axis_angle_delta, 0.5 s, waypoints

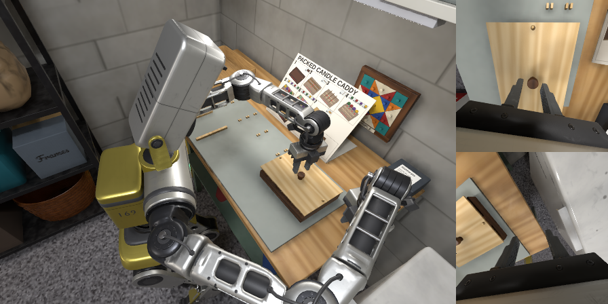R 501 -255 184, 0 0 -100, 0 -100 0, 54. L 492 14 122, 0 0 -100, 100 9 0, 36. Base. Camera 117 -467 818, 15 65 -74, 97 -23 -1

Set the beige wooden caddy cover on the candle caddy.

right position: 0.0 0.0 0.0
left position: -4.3 6.0 6.3; rotation: 0.00 0.00 1.00 30.4
base: 0.0 0.0 0.0
